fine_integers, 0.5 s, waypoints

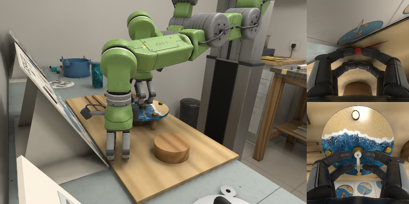R 500 81 83, -1 0 -100, 5 100 0, 23, tips 19 -19 130, 18 19 131, -18 19 131, -18 -19 131. L 647 231 11, 0 0 -100, -46 -89 0, 13, tips 18 15 130, 18 -14 131, -18 -7 131, -18 6 131. Base. Camera 851 661 340, -54 -76 -35, -83 56 6
49960,8123,8326,-850,-31287,-54,2269,1887,-1921,13048,1842,1948,13084,-1842,1947,13068,-1842,-1921,13091,64723,23091,1093,-30480,7486,-11,1296,1850,1470,13028,1842,-1426,13072,-1842,-712,13083,-1842,631,13113,0,0,0

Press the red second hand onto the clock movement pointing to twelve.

49954,8128,8324,-850,-31287,-52,2300,1881,-1891,13046,1842,2025,13079,-1842,1953,13108,-1842,-1976,13132,64747,23128,1582,-30478,7484,-14,0,1850,958,12857,1842,-763,12839,-1842,-47,12765,-1842,-111,12790,-12,-1,0
